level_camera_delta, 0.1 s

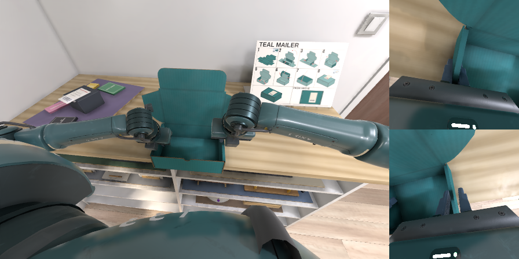R 107 378 332, 4 90 43, 100 0 -9, 21. L -130 445 370, 4 90 43, 100 0 -10, 9. Base. Head 22 45. Camera 471, 0 71 71, 100 0 0

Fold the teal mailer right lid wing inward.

R529477502506486505480 L500500500500500500492 B500500500 E499500
